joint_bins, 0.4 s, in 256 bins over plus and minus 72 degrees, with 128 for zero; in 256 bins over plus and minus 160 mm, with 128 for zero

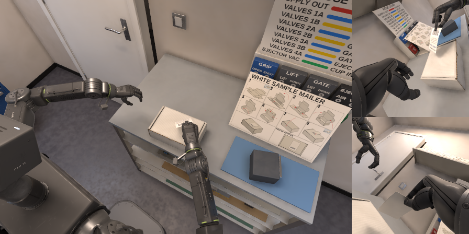R joints 32 51 -48 110 24 0 33, 558 -100 1026, 59 58 -57, 41 39 82, 0, tips 13 33 104, 14 42 105, 6 38 53, -8 35 47, -18 35 43. L joints 60 62 -65 116 61 -41 20, 538 163 1020, 25 -19 -95, -75 58 -31, 36, tips 13 -15 105, 18 -63 105, 3 -63 105, -11 -64 102, -23 -66 91. Torso joints 756. Base. Camera 164 -386 1838, 42 35 -84, 58 -81 -5

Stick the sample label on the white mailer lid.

107 82 151 133 89 96 117 0 128 128 128 128 128 128 128 128 128 128 128 128 128 128 128 128 127 128 127 129 128 127 114 128 128 128 128 128 128 128 128 128 128 128 128 128 128 128 128 128 128 128
